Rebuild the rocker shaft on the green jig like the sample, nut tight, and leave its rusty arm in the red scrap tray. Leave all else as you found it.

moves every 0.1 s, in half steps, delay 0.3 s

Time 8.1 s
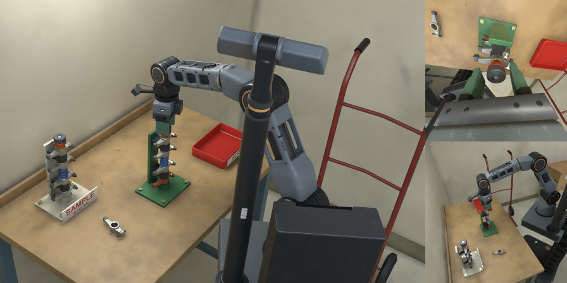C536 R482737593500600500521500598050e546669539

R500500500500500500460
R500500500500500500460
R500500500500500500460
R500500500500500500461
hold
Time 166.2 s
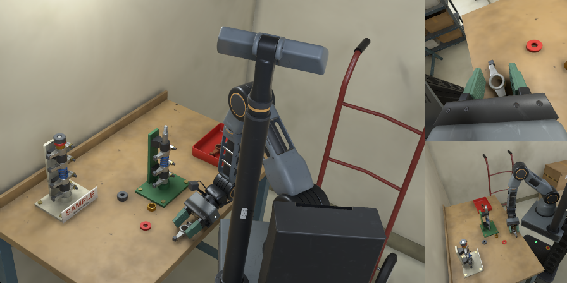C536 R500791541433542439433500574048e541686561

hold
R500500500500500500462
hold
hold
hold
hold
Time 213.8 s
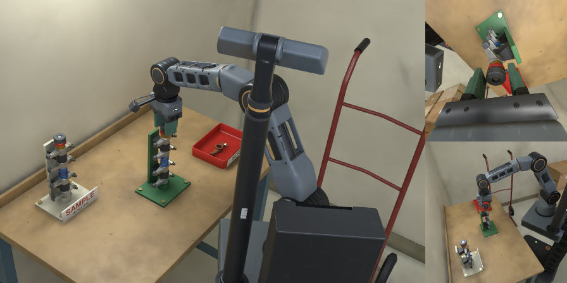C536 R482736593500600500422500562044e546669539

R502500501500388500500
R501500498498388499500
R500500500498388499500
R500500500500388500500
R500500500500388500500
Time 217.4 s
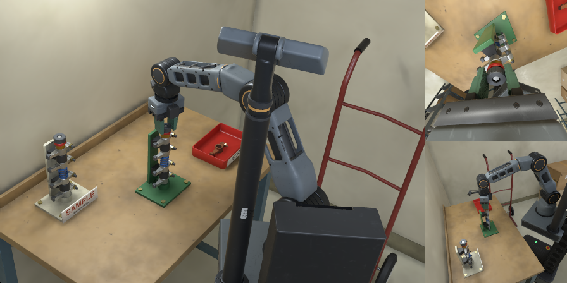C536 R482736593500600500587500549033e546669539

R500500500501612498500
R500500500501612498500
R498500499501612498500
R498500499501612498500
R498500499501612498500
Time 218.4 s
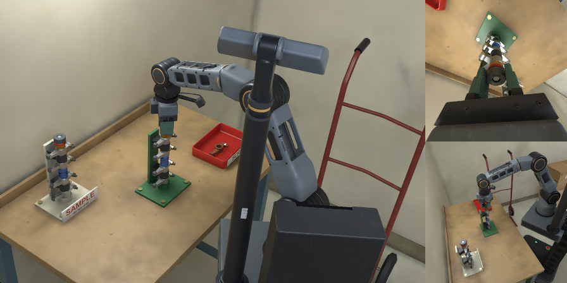C536 R482737593500600500501500400033e546669539

R499500502501612498500
R499500502501614498500
R499500502503614499500
R499500502503612499500
R499500502503612499500
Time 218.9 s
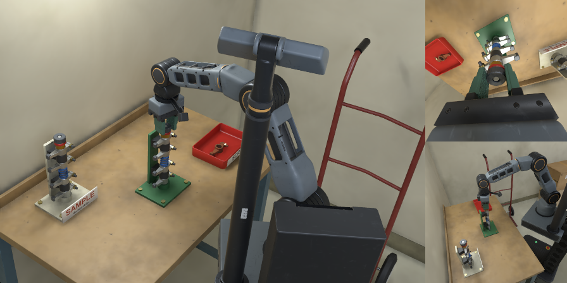C536 R482737593500600499414500449033e546669539

R499500502501612498500
R500500500501612498500
R500500500501614498500
R500500500501612498500
R500500500501612498500
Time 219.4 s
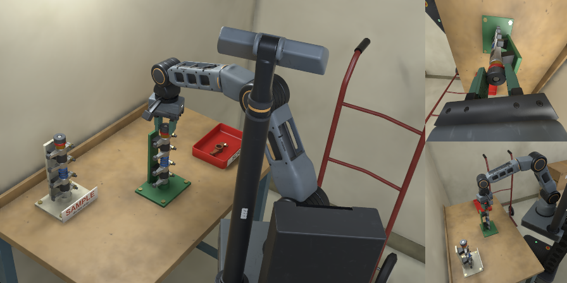C536 R482737593499600500413500549033e546669539

R500500500501612498500
R500500500501612498500
R500500500501614498500
R500500500500606500500
R500500500500566500500
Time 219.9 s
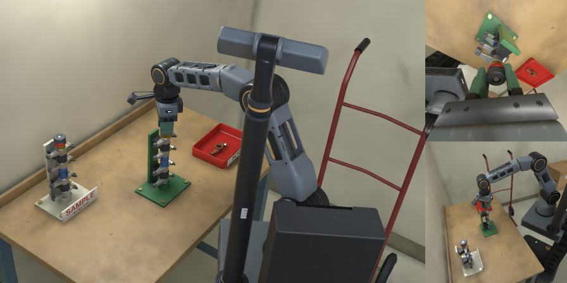C536 R482737593500600500497500600033e546669539

R500500500500524500500
hold
hold
R500500500500500500511
hold
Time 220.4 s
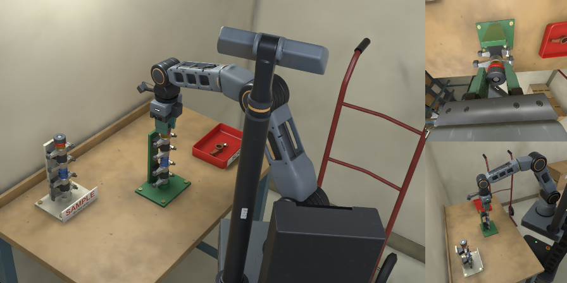C536 R482737593500600500547500588033e546669539

hold
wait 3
R500498500500492500500
R500498500500456500500
R500500500500416500500
R500500500500398500500
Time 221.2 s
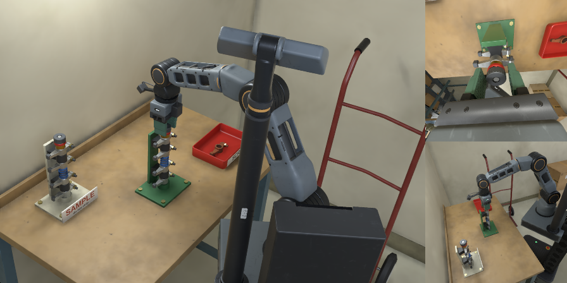C536 R482737593500600500546500589044e546669539

R501500498500394500500
R503500499500394500500
R502500501498394499500
R499500502498394499500
R500500500499392502500
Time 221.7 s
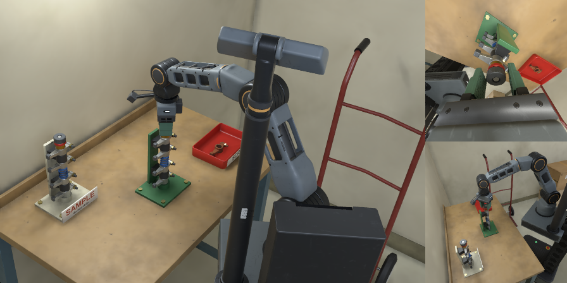C536 R482737592500600500468500595044e546669539

R501500498499394502500
R500498500500392500500
R499500502500394500500
R500500500498392499500
R503500499498394499500
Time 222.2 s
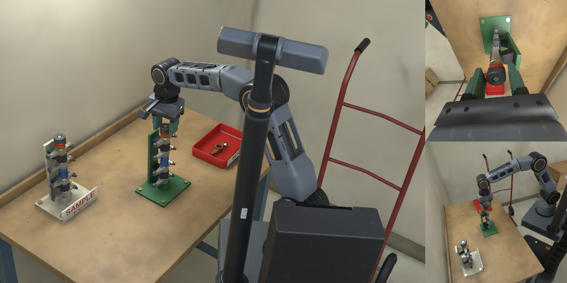C536 R482737593500600500403500526044e546669539

R500500500500394500500
R500500500500394500500
R500500500500394500500
R500500500499394502500
R500500500498394499500
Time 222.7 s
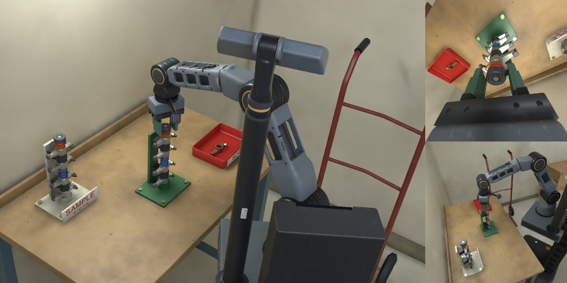C536 R482737593500600500426500432044e546669539

R500500500500394500500
R500500500500392500500
R502498501500394500500
R500498500500396500500
R500500500498392499500
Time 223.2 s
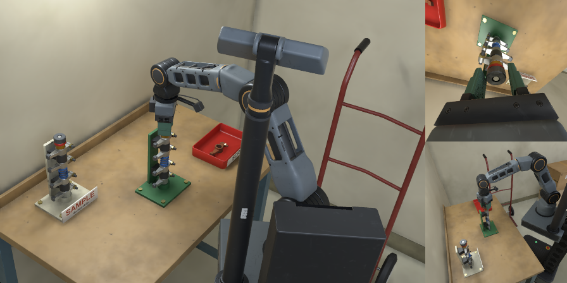C536 R482737593500600500526500403044e546669539

R500500500498392499500
R500500500499394502500
R500500500499394502500
R501500498500394500500
R500500500500400500500
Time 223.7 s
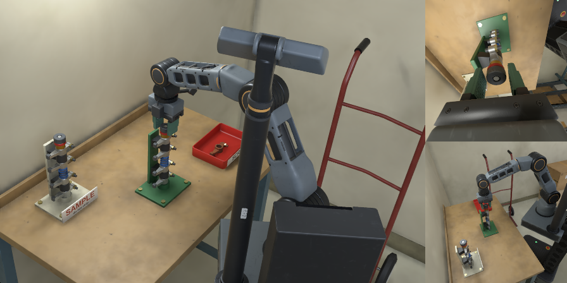C536 R482737593500600500591500459044e546669539

R500500500500436500500
hold
hold
R500500500500500500460
R500500500500500500460
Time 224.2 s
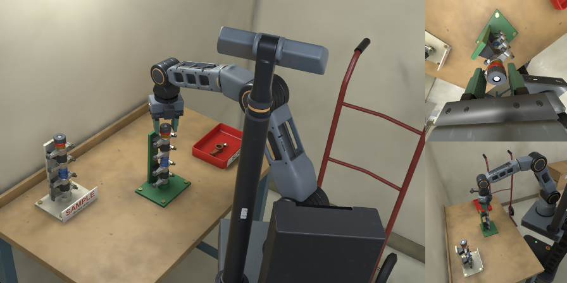C536 R482737593500600500594500535044e546669539

R502500501500500500460
hold
R500500500500500500466
hold
R500500500500508500500
R500500500500544500500
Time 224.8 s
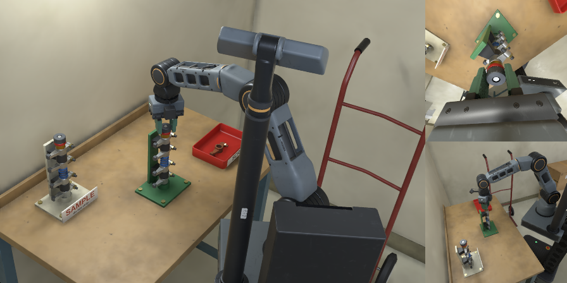C536 R482737593500600500594500535033e546669539

R500500500500584500500
R500500500500604500500
R500500500500606500500
R500500500500606500500
R500500500501606498500
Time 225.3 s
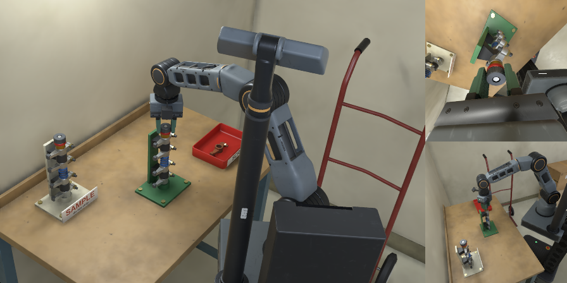C536 R482737593500600500600500493032e546669539

R500500500501606498500
R500500500501608498500
R500500500501608498500
R500500500501608498500
R500500500503606499500
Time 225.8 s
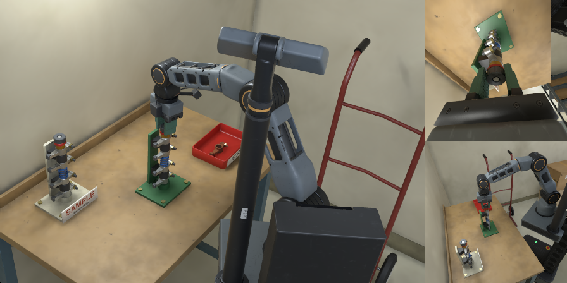C536 R482737593500600500550500413032e546669539

R500500500503606499500
R500500500501606498500
R500500500501606498500
R500500500501608498500
R500500500501608498500
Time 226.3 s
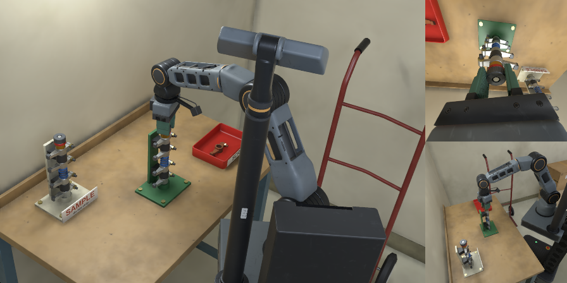C536 R482737593500600499446499416032e546669539

R500500500501608498500
R500500500501606498500
R500500500501608498500
R500500500501608498500
R500500500499606497500
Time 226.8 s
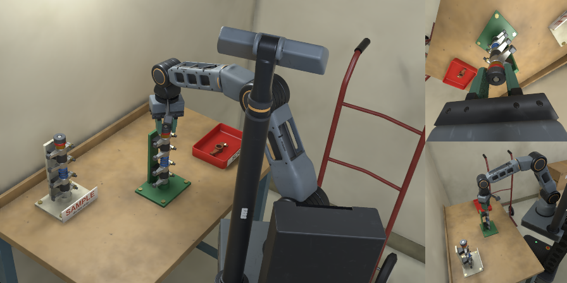C536 R482737593499600500400499499032e546669539

R500500500499606497500
R500500500499608497500
R500500500499602497500
R500498500499564497500
hold
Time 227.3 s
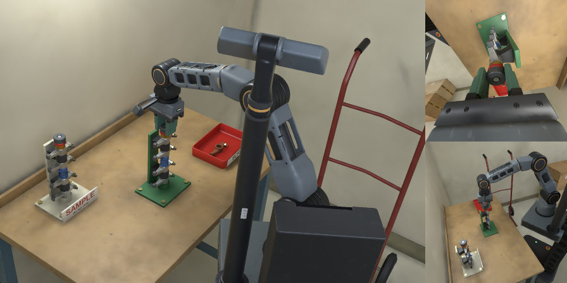C536 R482737593499600500445499583032e546669539

R500498500500508500500
hold
hold
R500498500500504500524
hold
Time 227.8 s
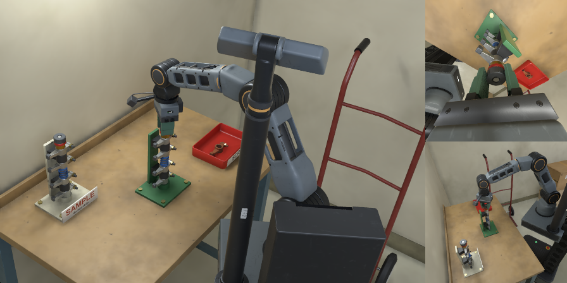C536 R482737593500600500469500595032e546669539

hold
hold
hold
hold
R500498500
R500478500
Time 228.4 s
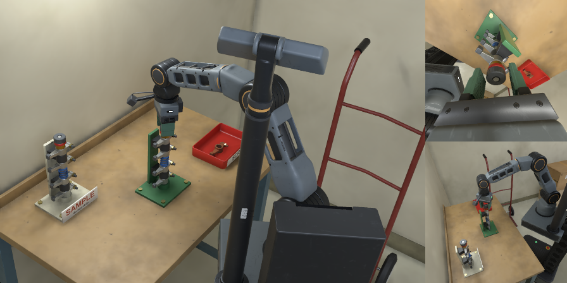C536 R482737593500600500470500595056e546669539

R503456499
R512444488
R523442476
R540446459
R555452446
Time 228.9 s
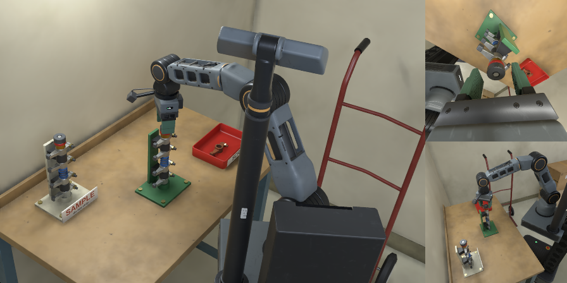C536 R483729592500600500470500596056e548667538

R561456440
R561460440
R550470450
R536478463
R518488481
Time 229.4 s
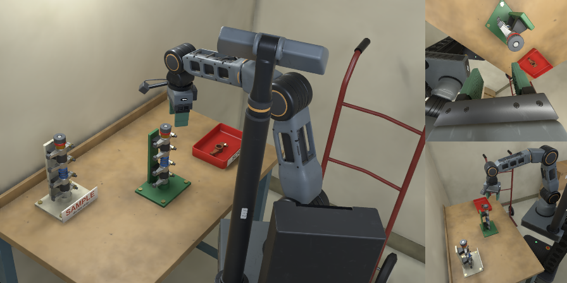C536 R495717580500600501470499595056e563659524

R506496494
hold
hold
hold
hold
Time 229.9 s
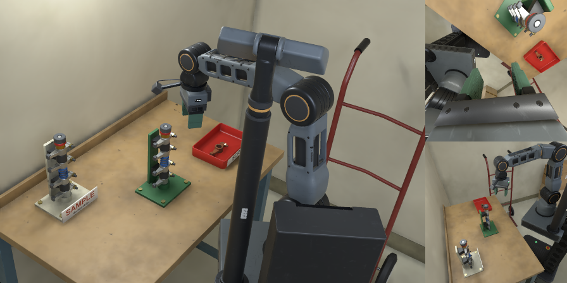C536 R501713573500600500470500596056e568658520

hold
hold
hold
hold
hold
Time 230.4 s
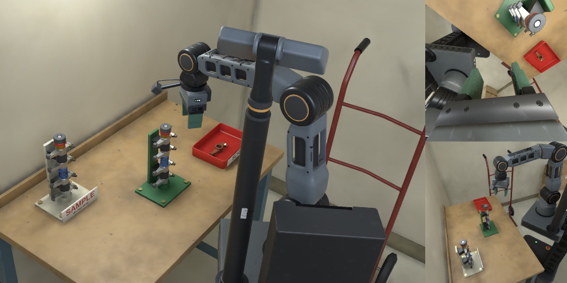C536 R501713573500600500470500596056e568658520

hold
hold
hold
hold
hold
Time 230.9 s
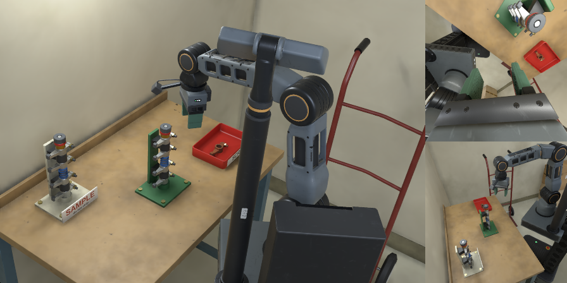C536 R501713573500600500470500596056e568658520

done
